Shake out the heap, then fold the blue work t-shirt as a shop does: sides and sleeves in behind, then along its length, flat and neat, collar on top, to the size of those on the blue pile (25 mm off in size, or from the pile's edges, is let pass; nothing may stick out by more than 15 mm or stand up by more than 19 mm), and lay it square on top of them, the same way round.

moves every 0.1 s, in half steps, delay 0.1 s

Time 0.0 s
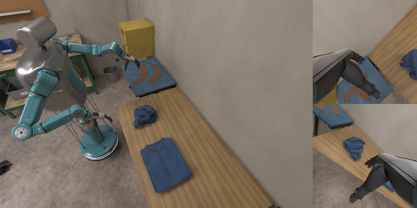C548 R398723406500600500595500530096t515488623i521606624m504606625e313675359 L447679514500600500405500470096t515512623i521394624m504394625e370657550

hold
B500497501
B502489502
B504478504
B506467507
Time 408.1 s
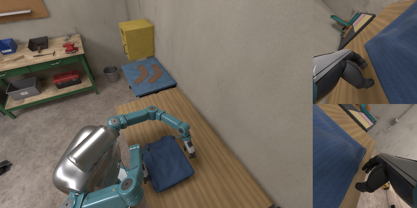C548 R477766326500600500533500406044t515517624i521577626m504576625e469685288 L555765364500600500449500586045t515483624i521423625m504424625e489724430

R491500522e488486527 L483502541
R494500515 L488500527e487494523
hold
hold
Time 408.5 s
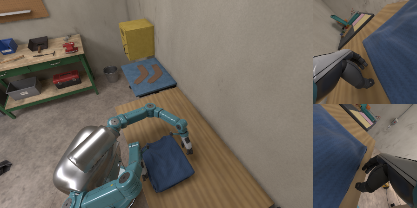C548 R476766329500600500533500405044t515517624i521577626m504576625e467683292 L553765370500600500449500586045t515483624i521423625m504424625e486723435

L500500500
hold
hold
R504500502e503506498 L496500498
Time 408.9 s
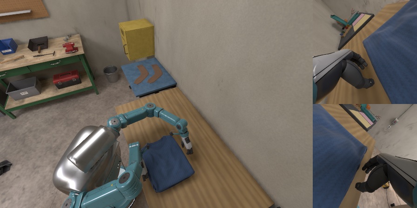C548 R476767329500600500533500405044t515517624i521577626m504576625e467683292 L553765370500600500449500586045t515483624i521423625m504424625e486723435

R509500505e508516497 L489502496
R512500506e509520495 L488502494
R512500506e508518494 L488502494
R511500504e507514492 L488500494
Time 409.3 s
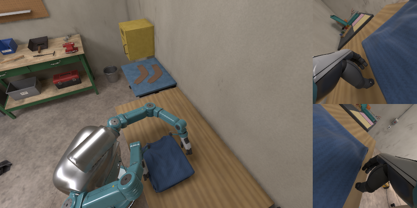C548 R478767330500600500533500405044t515517624i521577626m504576625e469687291 L551766369500600500449500586045t515483624i521423625m504424625e485724436

R511500504e508518491 L486500495
R511500504e508520494 L486500495
R511500504e507516492 L488502494
R511500504e505514496 L488500494
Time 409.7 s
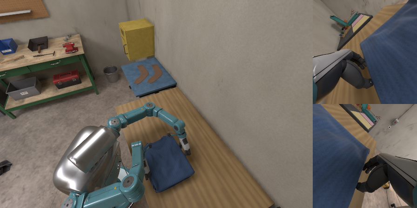C548 R480766331500600500533500405044t515517624i521577626m504576625e470690290 L548766368500600500449500586045t515483624i521423625m504424625e484724437

R509500505e505514496 L486500495
R508498504e505514496 L486498495
R507500502e505516496 L488500494
R507500502e503512498
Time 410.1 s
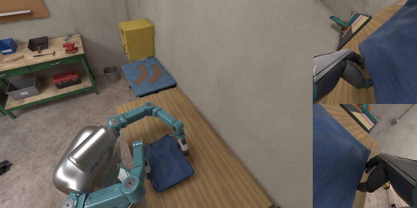C548 R482766332500600499533500405044t515517624i521577626m504576625e472694290 L545766367500600500449500586045t515483624i521423625m504424625e484724438

hold
L500500500
Ri500499499
hold
hold
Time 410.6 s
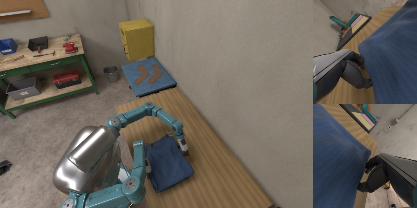C548 R482766332500600500533500405044t515517624i521576625m504576625e472694290 L545765367500600500449500586045t515483624i521423625m504424625e484723438

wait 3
R492500496 L509500505
R484500492e504508489 L520500510
R480498490e501496489 L526500510
R478500491e494478502 L526500510
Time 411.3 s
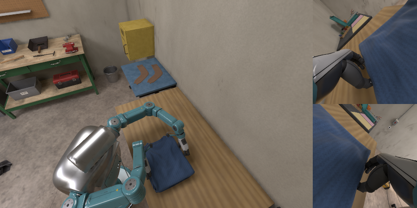C548 R481766331500600500533500405044t515517624i521576625m504576625e472695289 L547765368500600500449500586045t515483624i521423625m504424625e484723438

R478500494e481444515 L526500510
R481500492e468424524 L523500510
R490500493e476448518 L515500506
Re491480505
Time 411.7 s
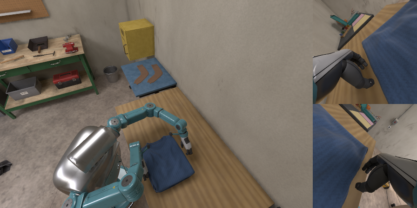C548 R476766329500600500533499405044t515517624i521576625m504576625e467683292 L553766370500600500449500586045t515483624i521423625m504424625e486724435

hold
R500500500
hold
R497486500e501498492 L500488500
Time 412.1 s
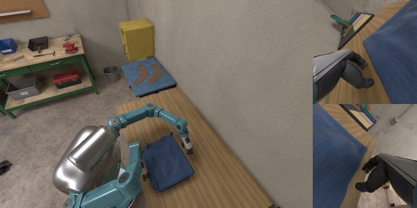C548 R476766329500600500533500405044t515517624i521576625m504576625e467683292 L553765370500600500449500586045t515483624i521423625m504424625e486723435

R496462501e507504477 L503464500
R494444499e510506470 L503446500
R493438500e505498474 L503438500
R494440502503500500500e500490477 L500440500504502502500
